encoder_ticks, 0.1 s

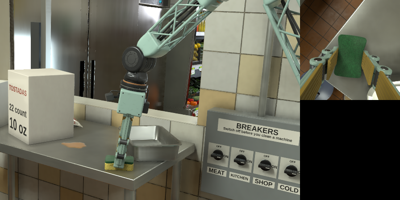R joints -1 25 109 6 39 -35, 753 38 1257, 12 7 -99, 52 -85 0, 55. Torso joints 284. Camera 59 1117 1709, 47 -86 -19, -87 -49 6
2034,2328,3290,2118,2495,1651,55,284

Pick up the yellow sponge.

2034,2328,3291,2118,2493,1651,51,284
